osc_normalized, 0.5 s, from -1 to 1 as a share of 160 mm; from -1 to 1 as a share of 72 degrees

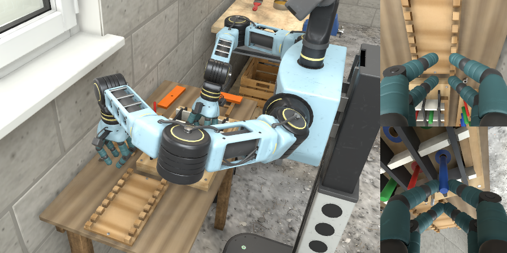R 332 43 89, 10 28 -96, -93 36 1, 7, tips 19 -11 130, 19 12 131, -19 5 130, -19 -5 130. L 483 290 139, 0 -1 -100, 100 0 0, 13, tips 19 15 131, 19 -15 131, -19 -15 131, -19 14 131. Base. Camera 38 969 836, 27 -76 -59, -93 -36 4

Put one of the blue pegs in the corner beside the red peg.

[-0.001, 0.002, -0.038, 0.000, 0.000, 0.000, 1.00, 0.000, 0.000, 0.000, 0.000, 0.000, 0.000, 0.000, 0.000, 0.000, 0.000, 0.000, 0.000, 0.000, 0.000, 0.000, 0.000, 0.000, 0.000, 0.77, 0.000, 0.000, 0.000, 0.000, 0.000, 0.000, 0.000, 0.000, 0.000, 0.000, 0.000, 0.000, 0.000, 0.000, 0.000]
